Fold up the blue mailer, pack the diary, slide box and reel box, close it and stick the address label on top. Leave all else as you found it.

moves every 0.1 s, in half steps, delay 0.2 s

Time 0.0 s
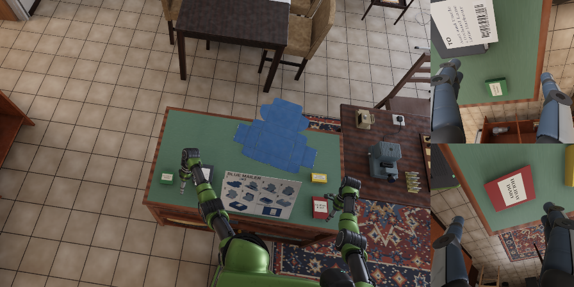C565 R684913350500600500535500594126t500425646i512574647m488574647e662826290 L479913384500600500465500406126t500575645i512426647m488426647e514832322

R501498496 L501498497
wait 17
R501500496t500501500i500499500m500499500 L502498495t500499500i500501500m500501500
R497506492504508501500t500509500i500491500m500491500 L508502482502508499500t500491500i500509500m500509500
R493514487507516502500t500512500i500488500m500488500 L516504467503518501500t500488500i500512500m500512500
R489520481512528504500t500511499i500489499m500489499 L519504451503528501500t500489500i500511500m500511500
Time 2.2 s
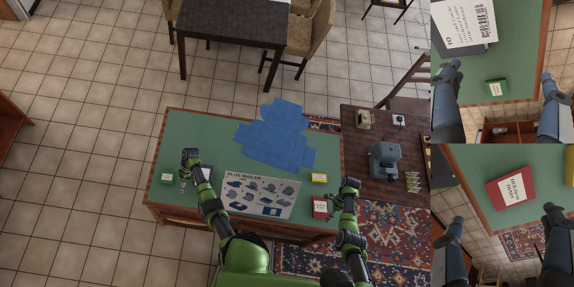C565 R684913350500600500535500594126t500426646i512572647m488572647e662827289 L480913384500600500465500406126t500574646i512427647m488427647e515833322

R489520474517536505500t500510499i500490499m500490499 L520496442503534501500t500489500i500511500m500511500
R489516468521542505500t500511500i500489500m500489500 L518488438503538501500t500489500i500511500m500511500
R487508464521542505500t500512500i500488500m500488500 L516480439503540503500t500489500i500511500m500511500
R485500463522542507500t500505501i500496501m500496501 L520474442503540503500t500489500i500511500m500511500
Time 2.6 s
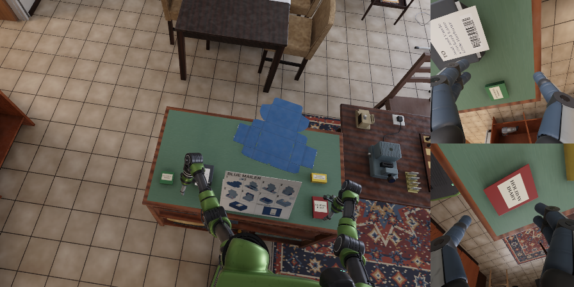C565 R682916347499600507551494586098t500441645i512557646m488557646e660835279 L482913377500600501450501413099t500559646i512443647m488443647e520842309

R487494462522542507500t500515500i500489500m500489500 L523468445503542503500t500489496i500511495m500511495
R486490460522544507500t500502500i500498500m500498500 L531464449503542501500t500489492i500511491m500511491
R485484459522544507500t500514498i500489499m500489499 L535462449501540502500t500487485i500513485m500513485
R482480455522544509500t500497500i500501500m500501500 L543460453501540502500t500489489i500509491m500509491
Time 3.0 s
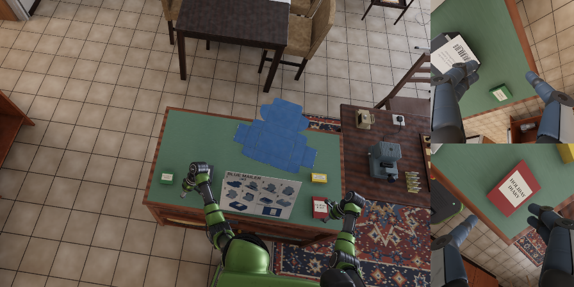C565 R680916342499598520571486569074t500455646i512546647m488546647e656845263 L486909367499600504430502428070t500544644i512458644m488458644e526849294

R481478452520542510500 L550460455500540500500t500494498i500504499m500504499
R480476450520544510500 L559460456502540499500t500499497i500501497m500501497
R480474450520544508500 L564462460501540497500t500497498i500502498m500502498
R479472448518544508500 L571462462501540497500t500488494i500508496m500508496
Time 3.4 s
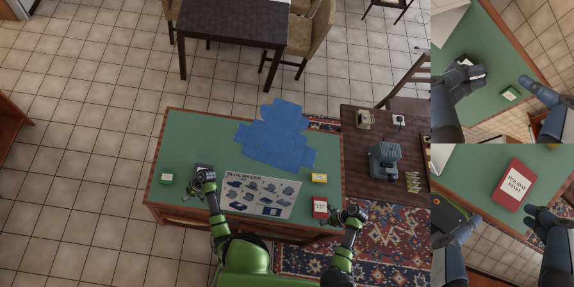C565 R677913336501595531585483549072t500455646i512544647m488544647e651850251 L492903360499600504417502445048t500533633i512468634m488468634e530852284

R479472448517544507500 L575464465501542497500t500500498i500501498m500501498
R480472450517544507500 L580468467503542497500t500503499i500499499m500499499
R480472450517546507500 L582472469502540495500
R483474451515546505500 L585476472504540494500
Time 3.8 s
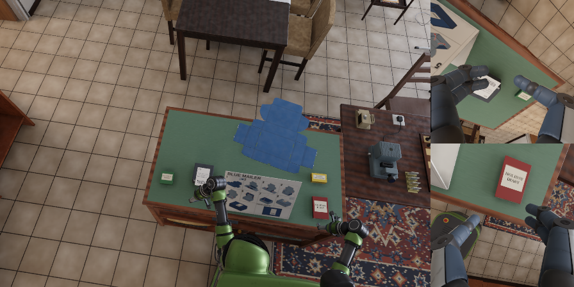C565 R673908326507591541597483520076t500453646i512546647m488546647e640853231 L506896353501600505405503469038t500528629i512472631m488472631e535853270

R486476454515546505500 L588480473504540494500
R489478457514546504500 L589484475504540494500
R492480458514546504500 L587488477504540492500
R495484462514546504500 L586494478504540492500
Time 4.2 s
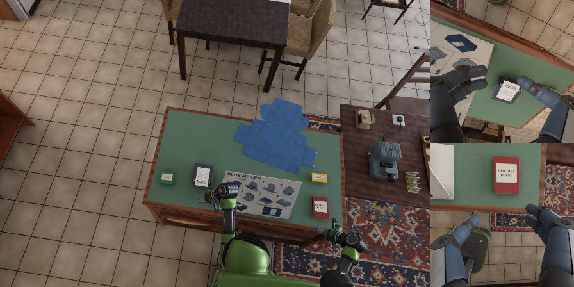C565 R671904319515588545599486495076t500453646i512546647m488546647e634853220 L519892349505600507401505490044t500531629i512470631m488470631e535853263

R497486463514544504500 L584498479504540492500
R502488465513542502500 L581504477506540492500
R507492466511540502500 L579508478506540492500
R510498469509534501500 L575514479507540489500
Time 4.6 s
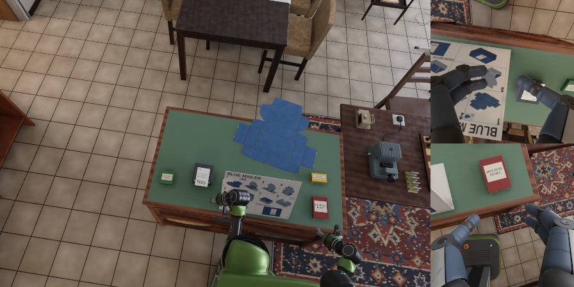C565 R670901312527584546593490464076t500453646i512546647m488546647e624850206 L536891345510599507402509517044t500531629i512470631m488470631e533853255

R513502472507526502500 L569520480507540491500
R510504481 L561528480507538491500
R505504490502506499500 L550534478506536492500
L531538478506528492500
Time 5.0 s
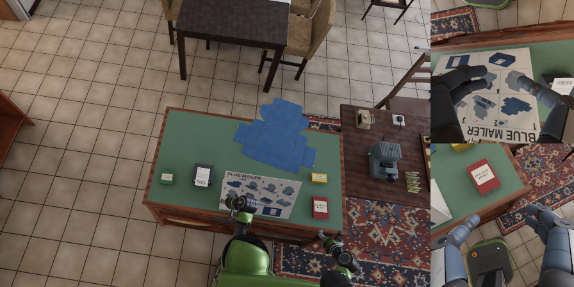C565 R672901307535582545584493447076t500453646i512546647m488546647e620848201 L549893342517598507409512540044t500531629i512470631m488470631e529852249

R499500498 L514536480504520494500
L504526486503512497500
hold
hold
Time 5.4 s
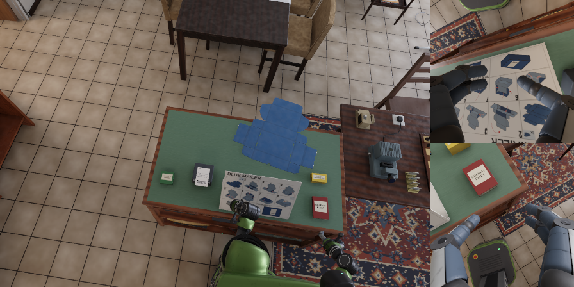C565 R673901306536582545584493446076t500453646i512546647m488546647e620847200 L554899339521597507417514554044t500531629i512470631m488470631e527851245

hold
hold
B500503501
B499509502
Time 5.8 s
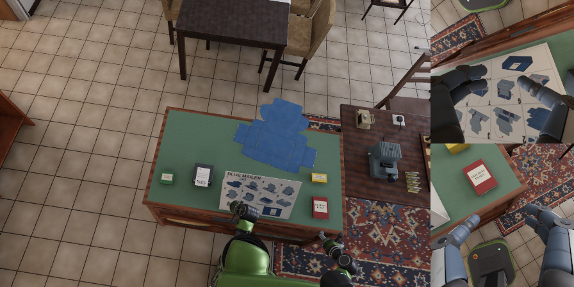C565 R673901306536582545584493446076t500453646i512546647m488546647e620847200 L554901338522597507419514556044t500531629i512470631m488470631e527850244

B498516503
B497522504
B496528505
B495534506
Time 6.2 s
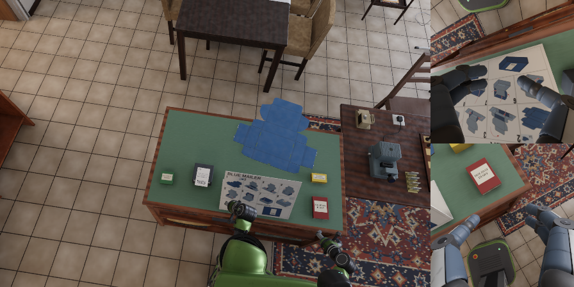C565 R667901308535582545584494446076t500453646i512546647m488546647e614847202 L548901339521597507418514555044t500531629i512470631m488470631e521850245

B494539507
B494544508
B493549509
B492554509
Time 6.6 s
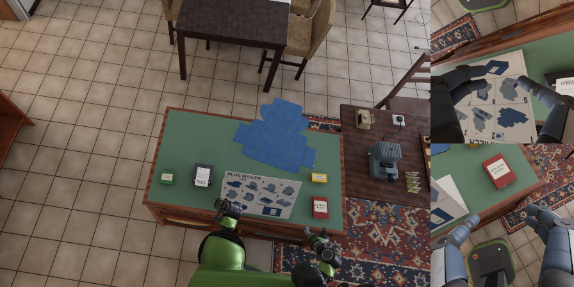C565 R651901313534582546585493448076t500453646i512546647m488546647e603847205 L532901342522597508417514554044t500531629i512470631m488470631e509850246

B492557510
B491561511
B491564512
B490566512
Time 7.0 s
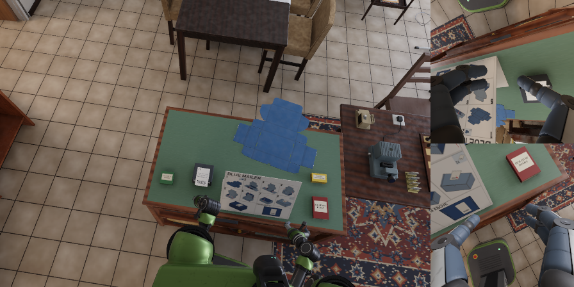C565 R625901320533582547587493450076t500453646i512546647m488546647e581847210 L505901345521597508415514552044t500531629i512470631m488470631e486850249

B490568513
B490569513
B490570513
B490570512
